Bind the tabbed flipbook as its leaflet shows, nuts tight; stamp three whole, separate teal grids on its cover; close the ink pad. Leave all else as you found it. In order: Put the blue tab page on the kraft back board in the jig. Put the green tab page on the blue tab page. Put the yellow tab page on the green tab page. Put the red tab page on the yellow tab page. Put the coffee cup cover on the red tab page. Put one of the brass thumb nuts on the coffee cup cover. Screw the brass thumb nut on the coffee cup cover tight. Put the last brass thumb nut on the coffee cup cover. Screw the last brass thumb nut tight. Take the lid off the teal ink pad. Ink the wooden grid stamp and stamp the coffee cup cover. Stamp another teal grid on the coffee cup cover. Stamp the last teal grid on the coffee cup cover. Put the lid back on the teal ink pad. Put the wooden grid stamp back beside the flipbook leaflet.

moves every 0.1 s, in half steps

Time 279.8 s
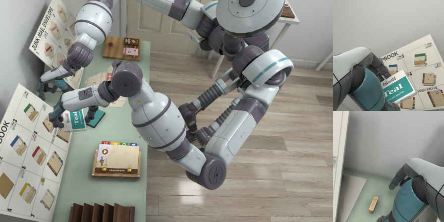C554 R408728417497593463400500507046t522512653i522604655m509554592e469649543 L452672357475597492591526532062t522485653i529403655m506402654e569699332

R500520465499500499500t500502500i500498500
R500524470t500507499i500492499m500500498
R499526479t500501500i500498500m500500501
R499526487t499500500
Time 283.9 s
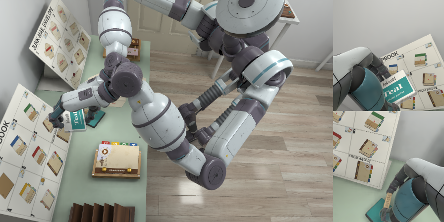C554 R452726405500593462400500499019t521530653i523585655m509556579e469645537 L452672357475597492591526532062t521485653i530403655m506402654e569699332

R520532498
R501536499
R499536499
R499530499
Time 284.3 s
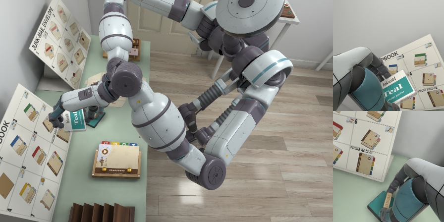C554 R452733405501593463400500498020t522530653i523585655m509556579e468648536 L451672357475597492591526532062t521485653i530403655m506402654e569699332

R500522500e497508494
R500516500e499502496
R500514500
hold
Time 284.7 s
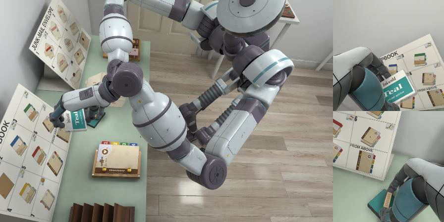C554 R453734405500593462400500498019t523531653i524585655m509556579e468649535 L452672358475597492591526532062t521485653i530403655m506402654e569699332

hold
hold
hold
R500508500 L506502480500496500500
R500502500 L514502459500494500500
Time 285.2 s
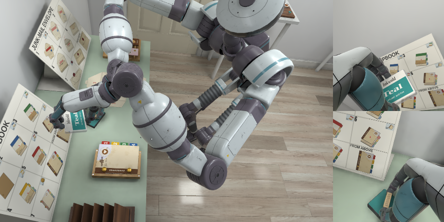C554 R453734405501593462400500498019t523531653i524585655m509556579e468649535 L453672355475597491590526534062t521485653i530403655m506402654e570699332

R500490500 L526502432500490500500
R500476500 L535502415501488499500
R503458497 L543500405500484500500
R510450490 L544498407500484500500e552498468
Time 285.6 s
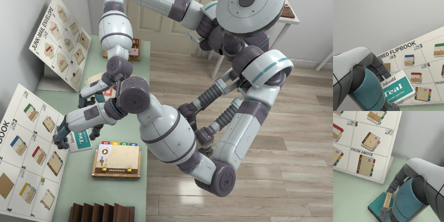C554 R453729404501593462400500498019t522531653i523585655m509556579e468647536 L460672338476597489587526542062t521485653i530403655m506402654e578700327

R527460467 L545500408500484500500e552496468
R543478441e495476433 L548500408500486500500e553496469
R555494421e493482408 L551502408499486499500e553500472
R561498413e495486398 L550500412499486499500e550498475
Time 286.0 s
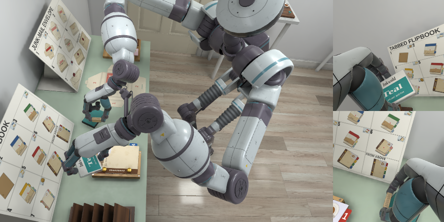C554 R462724392501593462400500498019t522531653i523585655m509556579e468643525 L470672320478597487583526550062t521485653i530403655m506402654e589700321

R564502413e498494395 L542500428500486500500e542498480
R565500414e502496394 L530500450500490500500
R562498414e508494394 L516500474
R562500414
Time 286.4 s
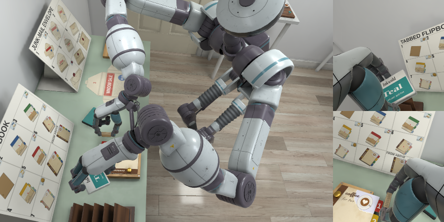C554 R475724375501593463400500498019t522531653i523585655m509556579e468641504 L476672311479597486580526555062t521485653i530403655m506402654e595699318

R565502414
R562500414
R564500413e525500398 L500500500
R562502417e529498402
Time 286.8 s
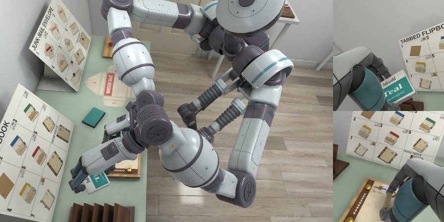C554 R488725358501593463400500498019t522531653i523585655m509556579e472642483 L475672311479597485580526555062t521485653i530403655m506402654e595699318

R552506432
R535514453
R515524478
R504530493
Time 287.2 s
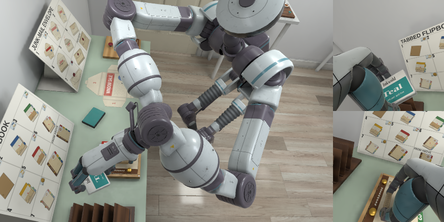C554 R494728349501593463400500498019t522531653i523585655m509556579e476644470 L476672311479597486580526555062t521485653i530403655m506402654e595700318

R499528501
R500520500
R501514499
R501512499
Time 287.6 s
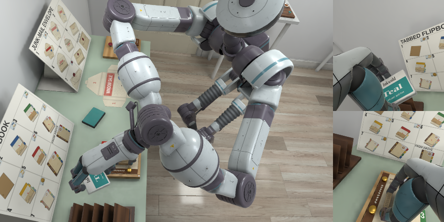C554 R494731350500593462400500498019t522531653i523585655m509556579e475646470 L476672311479597485580526555062t521485653i530403655m506402654e595700318

hold
R500512500
hold
Lt502479497
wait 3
L497502497
hold
hold
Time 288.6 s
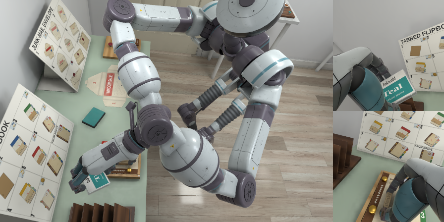C554 R494731350500593462400500498019t523531653i523585655m509556579e475646470 L476672311479597485580526555062t522485653i530402655m506402655e595700318

hold
R501508499
R500502500 L499502499
R500492500
R499480501
R493466512
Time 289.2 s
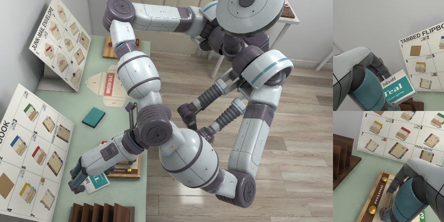C554 R494730349501593463400500498019t523531653i523585655m509556579e475645470 L475673311479597486580526555062t522485653i530402655m506402655e595700318

R482464528
R464476553
R450492572e478486581
R441500586
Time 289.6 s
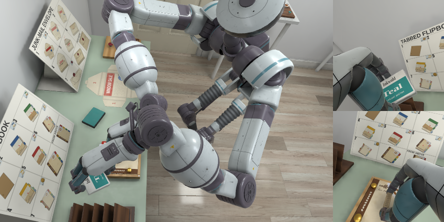C554 R488725359501593463400500498019t523531653i523585655m509556579e472642481 L476673311479597486580526555062t522485653i530402655m506402655e595700318

R441498586
R442500587
R441500586e487496600
R442502587
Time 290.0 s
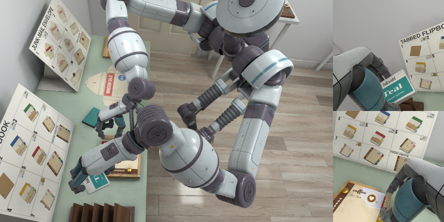C554 R475725376501593462400500498019t522531653i523585655m509556579e468642502 L475673311479597486580526555062t522485653i530402655m506402655e595700318

R441500586
R442502587
R441500586e504502601
R441500586
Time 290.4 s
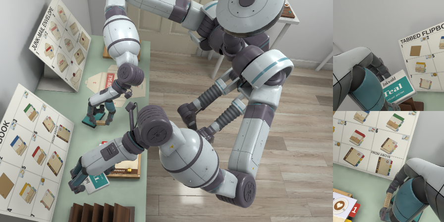C554 R464725393501593462400500498019t522531653i523585655m509556579e467643523 L475673311479597486580526555062t522485653i530402655m506402655e595700318

R445500582
R457508565
R472518543 Lt500480498m501507499
R485528519e501512516
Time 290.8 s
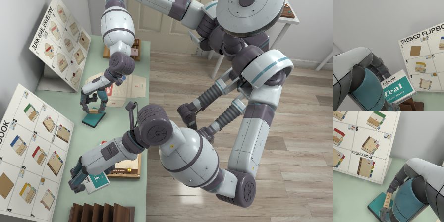C554 R455726407501593462400500498019t522531653i523585655m509556579e469646539 L475672311479597485580526555062t522485653i530402655m506402655e595700318

R494532505e499508499
R499534499
R500532500
R500526500
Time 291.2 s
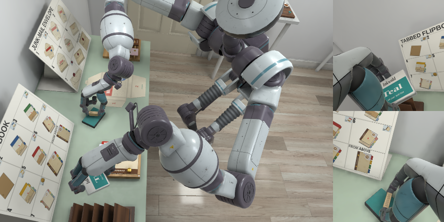C554 R454733407501593463400500498019t522531653i523585655m509556579e468648538 L475673311479597486580526555062t521485653i530403655m506402655e595700317

R500520500
R500514500
R500516500
Lt502479497
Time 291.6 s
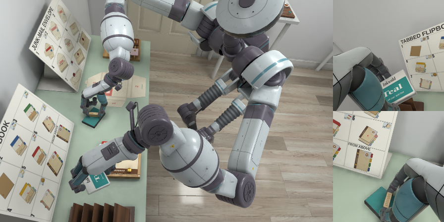C554 R454734407500593462400500498019t523531653i524585655m509556579e468649538 L476672311479597485580526555062t521485653i530403655m506402655e595700317

hold
hold
R500510500
R500504500
R500496500
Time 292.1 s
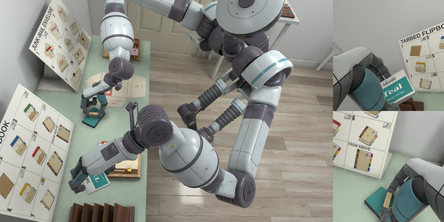C554 R454734408501593462400500498019t523531653i524585655m509556579e468649538 L475673311479597486580526555062t521485653i530403655m506402655e595700317

R500484500
R501464499
R504450493
R521456472e501472475
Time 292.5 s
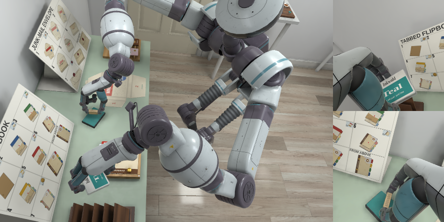C554 R454727407501593462400500498019t523531653i523585655m509556579e469647539 L475672311479597486580526555062t521485653i530403655m506402655e595700317

R538472450e496472443
R553488428e491480418
R561496416e492488398
R565500412e495490389
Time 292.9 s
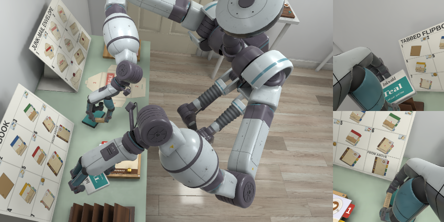C554 R465724392501593463400500498019t523531653i523585655m509556579e468643524 L475673311479597485580526555062t521485653i530403655m506402655e595700317

R567500413e499492391
R567500413e504496393
R567500413e508500391 Lt502480498
R567502413e513498391
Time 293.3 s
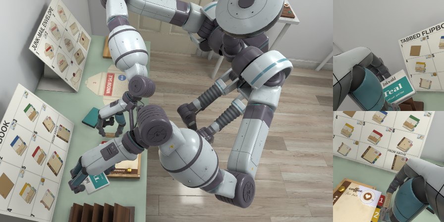C554 R479725375501593463400500499019t523531653i523585655m509556579e468642502 L475673311479597485580526555062t522485653i530403655m506402655e595700317

R565500412e519496392
R565500414
R561502421
R544510442
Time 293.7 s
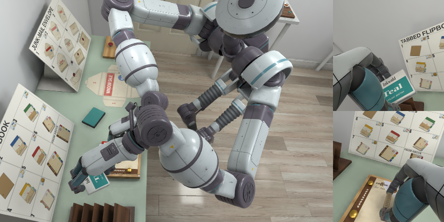C554 R492725358501593463400500498019t523531653i523585655m509556579e473642481 L475673311479597486580526555062t522485653i530403655m506402655e595700317

R527520464
R510526485
R504528496
R500524500
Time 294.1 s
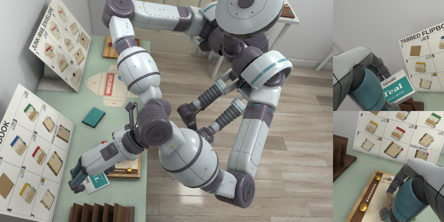C554 R494730355501593463400500498019t523531653i523585655m509556579e474645475 L475673311479597486580526555062t522485653i530403655m506402655e595700317

R500520500
R500514500t502519496i502479494
R500514500
hold
hold
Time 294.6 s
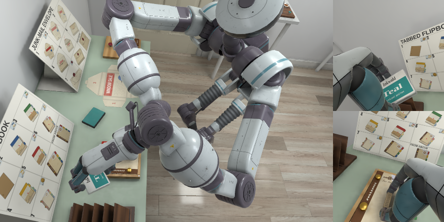C554 R494731355500593462400500498019t523530653i523584654m509556579e474646475 L476672311479597485580526555062t522485653i530403655m506402655e595700317

R500508500
R500502500
R500492500
R500480503e504482502
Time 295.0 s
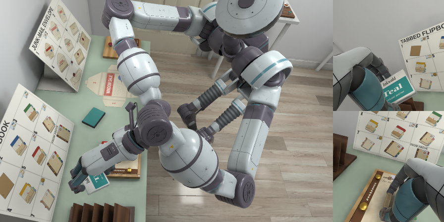C554 R494730355501593463400500498020t523530653i523584654m509556579e474646475 L475673311479597486580526555062t522485653i530403655m506402655e595700317

R493468512
R484464526
R466476551
R451488568
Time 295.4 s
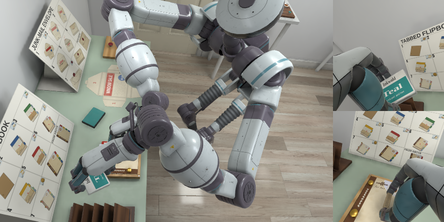C554 R489725362500593463400500498020t523530653i523584654m509556579e472642481 L476673311479597486580526555062t522485653i530403655m506402655e595700317

R441500580e480494593
R442502582
R444500583
R444498583
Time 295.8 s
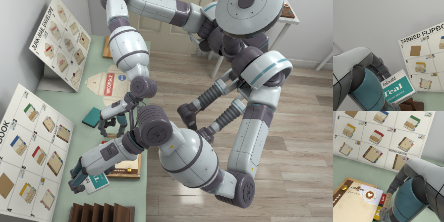C554 R477725378501593462400500498020t523530653i523584654m509556579e468642501 L475673311479597486580526555062t522485653i530403655m506402655e595700317

R444500583e494500599
R444502583e498502598
R442500582e503504596
R442502582t501520495e505510596
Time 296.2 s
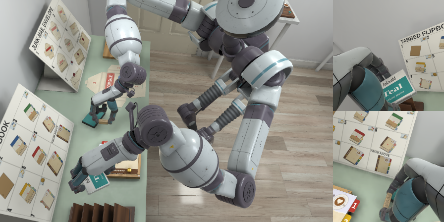C554 R466725395501593463400500498020t523530653i523584654m509556579e468642521 L475673311479597486580526555062t522485653i530403655m506402655e595700317

R444500580e510506598
R447502577
R458508561
R470518541
